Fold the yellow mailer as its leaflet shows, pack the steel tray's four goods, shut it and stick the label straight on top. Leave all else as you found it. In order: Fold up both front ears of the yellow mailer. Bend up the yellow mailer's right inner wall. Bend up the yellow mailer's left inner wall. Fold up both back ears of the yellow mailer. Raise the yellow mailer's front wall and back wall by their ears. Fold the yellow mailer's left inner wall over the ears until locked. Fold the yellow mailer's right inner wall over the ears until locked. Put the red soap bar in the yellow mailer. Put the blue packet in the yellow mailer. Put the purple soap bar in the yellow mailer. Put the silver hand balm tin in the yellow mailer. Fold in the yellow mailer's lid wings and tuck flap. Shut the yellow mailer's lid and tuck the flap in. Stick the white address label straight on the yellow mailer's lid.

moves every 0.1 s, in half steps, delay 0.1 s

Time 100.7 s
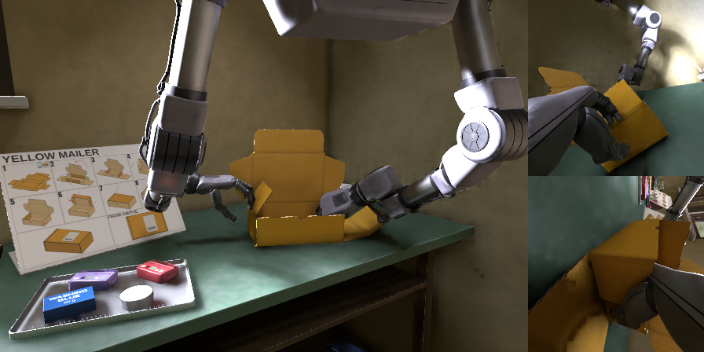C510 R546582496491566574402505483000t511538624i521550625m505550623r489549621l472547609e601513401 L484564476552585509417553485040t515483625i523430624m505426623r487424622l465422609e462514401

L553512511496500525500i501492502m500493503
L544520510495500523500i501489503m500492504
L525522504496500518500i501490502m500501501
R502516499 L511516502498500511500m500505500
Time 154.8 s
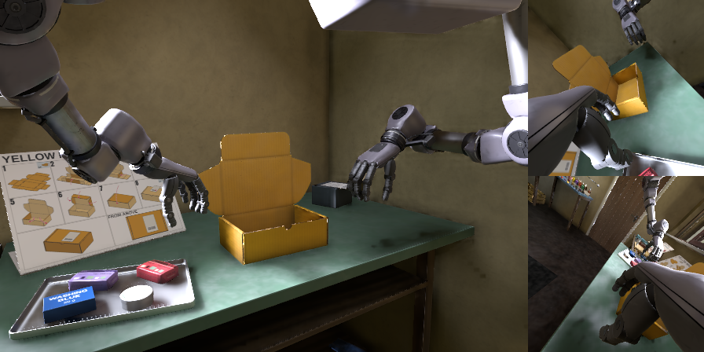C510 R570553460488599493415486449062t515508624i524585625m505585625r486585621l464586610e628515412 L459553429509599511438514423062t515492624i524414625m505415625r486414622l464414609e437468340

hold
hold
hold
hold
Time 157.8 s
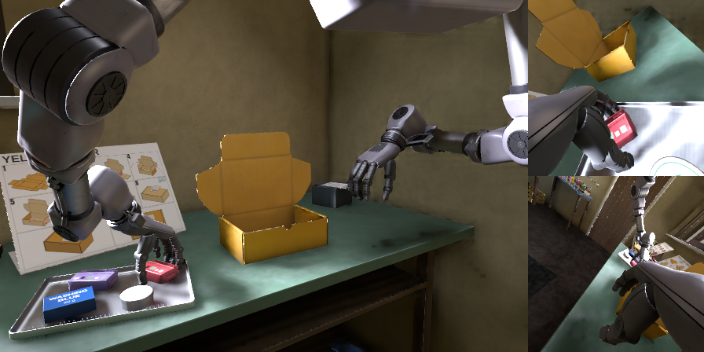C510 R569553461488599493415486449062t515508624i524585625m505585625r486585621l464586610e629515411 L444582421500600500448500415069t515495624i524412625m505411625r485411622l464414609e452489342

Lt500495500i500505500m500505500r500505500l501505500
Lt500495500i500505500m500505500r500505500l501505500
Lt500495500i500505500m500505500r500505500l501505500
Lt500496500i500505500m500505500r500505500l501505500
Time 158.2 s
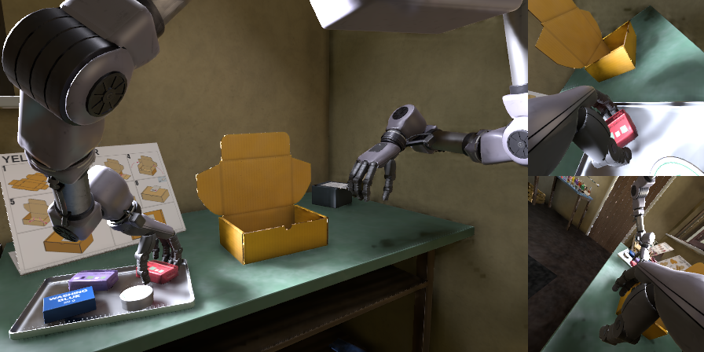C510 R569553461488599493415486449062t515508624i524585625m505585625r486585621l464586610e629515411 L444582421500600500448500415055t515488624i524418625m505417625r486417622l465421609e452489342

Lt500496500i500505500m500505500r500505500l501505500
Lt500501500i500501500m500505500r500505500l501505500
Li500499500m500505500r500505500l500500501
Lt500496500i500502500m500499500r500504500l500499500
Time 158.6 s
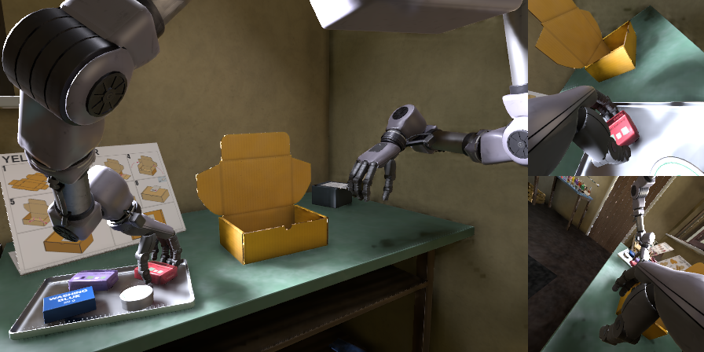C510 R569553461488599493415486449062t515508624i524585625m505585625r486585621l464586610e629515411 L444582421500600500448500415049t515486624i523422625m505423625r487423622l466426609e452489342

Lt501489500i500505500m500499500l500499500
Lt501485498i499507499m500500499l500498499
Lt501487498m500502499l500500499
Lt500487498i499507499m500504499
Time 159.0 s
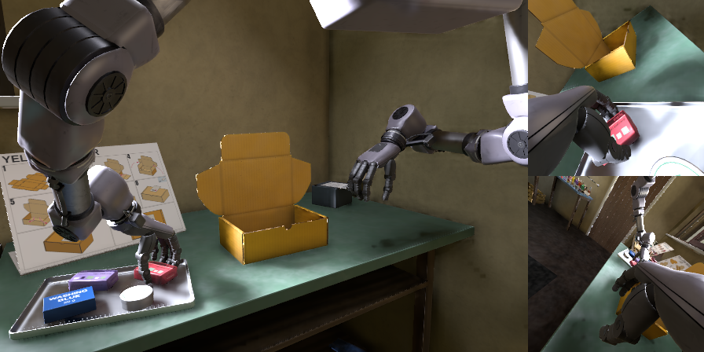C510 R569553461488599493415486449062t515508624i524585625m505585625r486585621l464586610e629515411 L444582421500600500448500415047t515484624i523422626m505423625r487425622l466425609e452489342

Ll500501500
Ll500502501
Lr500503499
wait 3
L500474500
L501448502
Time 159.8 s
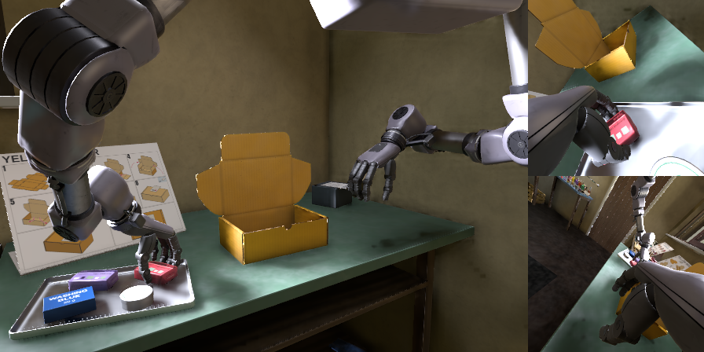C510 R569553461488599493415486449062t515508624i524585625m505585625r486585621l464586610e629515411 L444581421500600500448500415047t515485624i523422625m505423625r487425622l466427610e452489342

L506432504500502500500
L517428513500506500500
L542430530500516500500
L563436546500524500500
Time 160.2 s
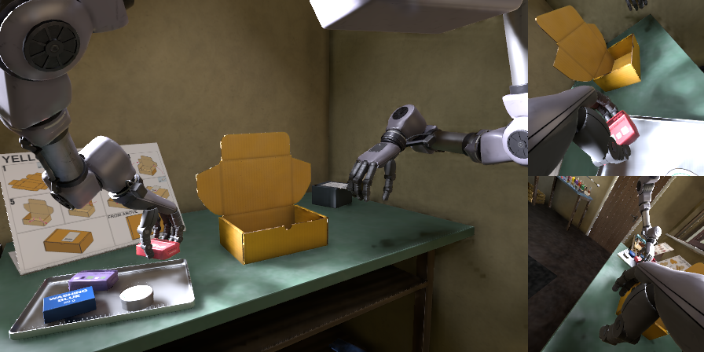C510 R569553461488599493415486449062t515508624i524585625m505585625r486585621l464586610e629515411 L447567423500600500445500416047t515485624i523423625m505423625r487425622l467427610e443477339

L574446554500526500500
L580456557499530498500
L583472560499532498500
L586486563500534500500
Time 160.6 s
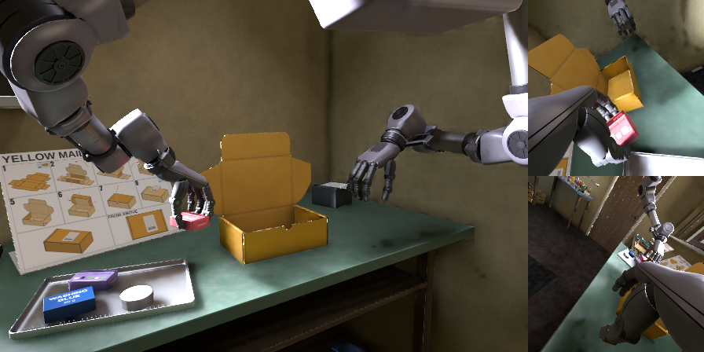C510 R569553461488599493415486449062t515508624i524585625m505585625r486585621l464586610e629515411 L463556434500600500429500430047t515485624i523423625m505423625r487425622l467427610e441480344

L589494566500532500500
L589496566499530498500
L589502566499522498500
L585510561500516500500
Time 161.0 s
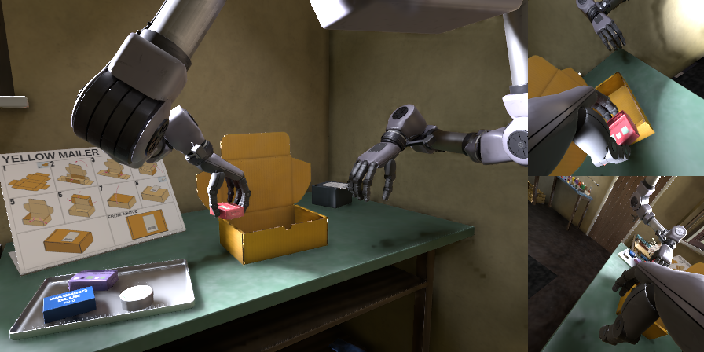C510 R569553461488599493415486449062t515508624i524585625m505585625r486585621l464586610e629515411 L481555448500600500415500447047t515485624i523423625m505423625r487425622l467427610e458501358

L576528554502512499500
L560546542501508497500
L531566523499504498500
L508574506
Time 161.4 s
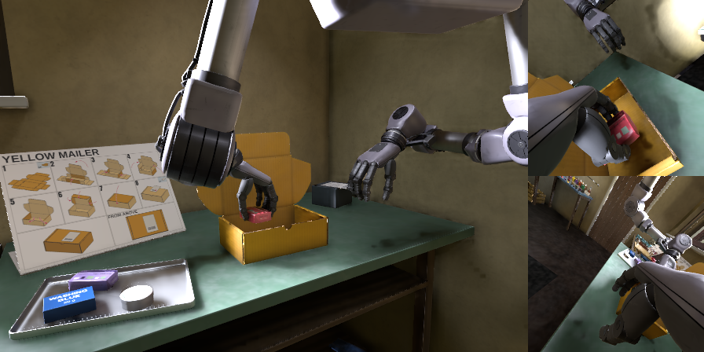C510 R569553461488599493415486449062t515508624i524585625m505585625r486585621l464586610e629515411 L496563458500600500411500454047t515485624i523422625m505423625r487425622l467427610e478514371

L499568498
L499554498
L500536500
L500528500
